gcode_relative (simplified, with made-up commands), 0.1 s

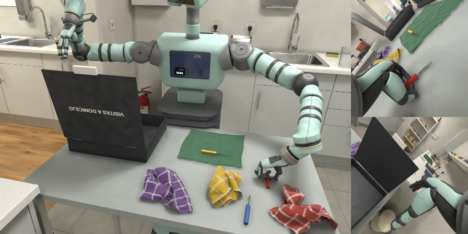R 348 -439 367, 0 0 -100, 100 0 0, 81, tips 13 -10 103, 18 89 104, 3 90 105. L 502 343 -3, 0 0 -100, 0 100 0, 4, tips 14 -26 90, 15 -49 91, 6 -37 57. Base. Camera 1305 180 598, -88 -18 -43, -20 98 1

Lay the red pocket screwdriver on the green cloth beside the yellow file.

T2 G91 G1 X0.0 Y0.2 Z3.2 A0.0 B0.0 C0.0 S0.2
T2 M100 (middle) 0.0 0.0 -1.1
